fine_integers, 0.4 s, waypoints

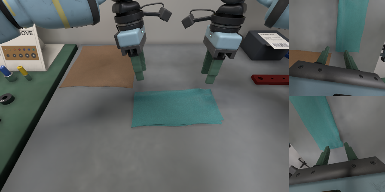R 532 -184 76, -20 2 -98, 97 -12 -20, 47. L 544 9 78, -22 -18 -96, -97 12 20, 47. Base. Head 0 50. Camera 220 0 349, 64 0 -77, 0 -100 0
53212,-18421,7563,-22335,-19807,1985,4674,54411,933,7765,19089,-21199,-147,4681,0,0,0,-4,8716

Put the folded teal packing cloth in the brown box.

47344,-16991,8116,-25779,-16069,330,5474,54571,-730,8254,15612,-24966,260,5481,-1,2,0,-3,8723
